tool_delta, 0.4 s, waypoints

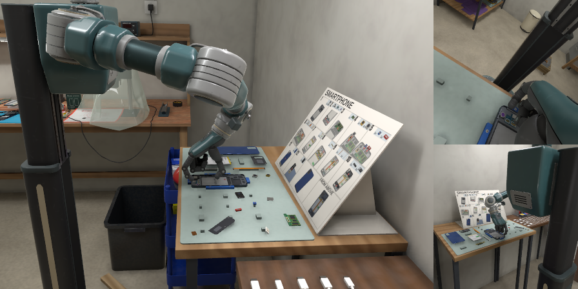R -25 430 913, 9 99 -11, -99 8 -8, 38, tips 15 11 114, 15 84 115, 6 43 74, -10 40 66, -21 39 59. Base. Camera 1306, 1 33 94, 100 -2 0

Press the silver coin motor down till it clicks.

R501487501506503500501t499500500i500500500m500500499r500500500l500500501 B500500500
